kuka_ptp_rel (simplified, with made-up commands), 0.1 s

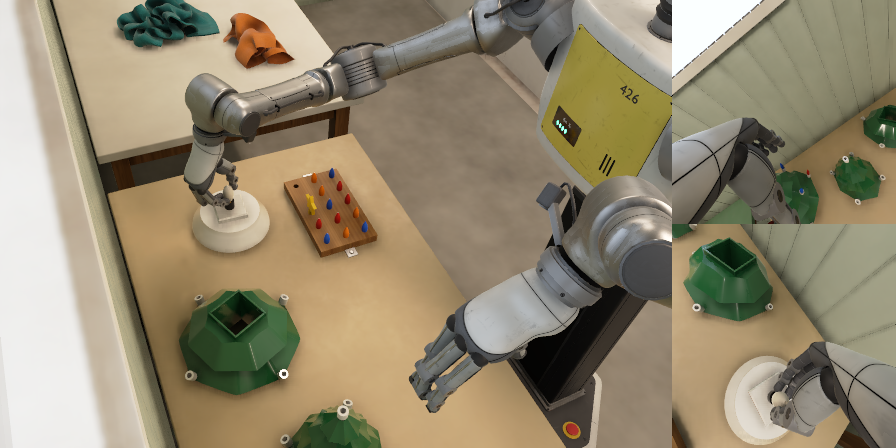R joints 37 39 -23 83 50 -95 3, 653 -374 103, -44 -16 -88, 82 33 -47, 18, tips 16 32 134, 26 66 136, 6 66 135, -11 47 60. L joints 76 87 -52 113 -98 77 -133, 563 300 442, 0 0 -100, -100 0 0, 104, tips 9 10 133, 25 -112 135, 6 -113 135, -11 -113 131. Torso joints 802. Base. Camera 875 543 1059, -31 -59 -75, -91 41 6

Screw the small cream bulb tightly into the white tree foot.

R: PTP_REL {A1 -0.93, A2 -0.97, A3 1.95, A4 0.38, A5 -2.90, A6 -1.22, A7 9.67}
R: GRIP(3.1)
